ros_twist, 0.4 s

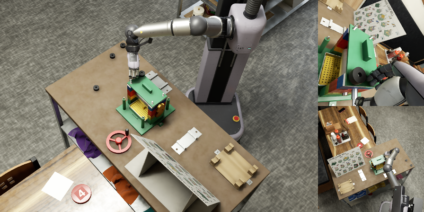R 289 -561 199, -1 1 -100, 100 0 -1, 34, tips 13 16 105, 18 63 105, 4 63 105, -11 63 102. Base. Camera 1411 -587 1646, -54 7 -84, 5 100 6

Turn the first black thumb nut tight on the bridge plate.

twist: {linear: {x: 0.023, y: 0.162, z: 0.002}, angular: {x: 0.00, y: 0.00, z: 0.00}}
gripper: {position: 0.034}
thumb: {thumb_x: 0.000, thumb_y: 0.000, thumb_z: 0.000}
index: {index_x: 0.000, index_y: 0.000, index_z: 0.000}
middle: {middle_x: 0.000, middle_y: 0.002, middle_z: 0.000}
ring: {ring_x: 0.000, ring_y: 0.000, ring_z: 0.000}
cmd_vel: {linear: {x: -0.001, y: -0.001}, angular: {z: -0.001}}
